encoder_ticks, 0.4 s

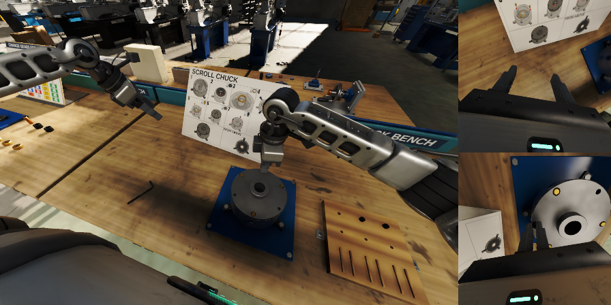R joints 71 10 -75 88 -109 100 151, 425 16 114, -1 0 -100, -97 -22 1, 8. L joints 101 84 -99 96 -75 65 -29, 469 415 207, 40 -30 -86, -61 -80 0, 70. Torso joints 478. Base. Head 19 47. Camera 117 26 491, 64 22 -73, 32 -95 0
2851,2158,1193,3053,805,3191,3771,8,3197,3008,922,3141,1195,2786,1723,70,478,0,0,2048,2261,2583

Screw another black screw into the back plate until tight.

2864,2160,1205,3063,820,3208,3772,9,3197,3008,922,3142,1195,2785,1723,70,479,0,0,2048,2261,2581
